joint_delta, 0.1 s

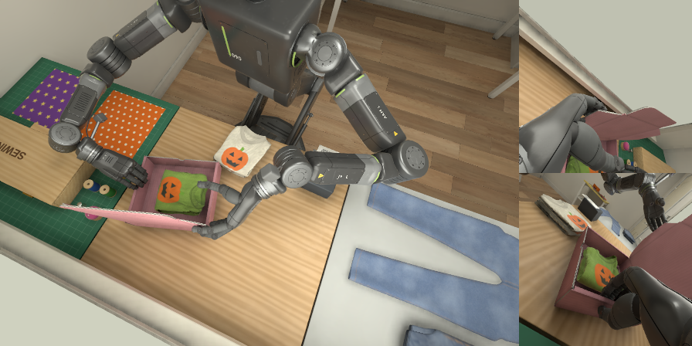R joints 74 35 -64 67 115 -78 -80, 551 -134 56, 2 23 -97, -20 95 22, 7, tips 13 38 123, 21 58 125, 4 62 125, -12 67 123, -27 67 110. L joints 56 65 -40 125 52 -45 131, 537 171 264, 40 -90 -18, -83 -44 35, 84, tips 15 2 124, 21 -96 126, 4 -97 125, -13 -101 121, -29 -91 108. Torso joints 207. Base. Camera 565 353 779, -30 -21 -93, -54 84 -1

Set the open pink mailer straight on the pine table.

R505489502470499495497493t505512496i500496499m500496498r500493498l499496499 L501503500501500496498499t500500500i500500500m499502500r499506501l502492497 B500500500
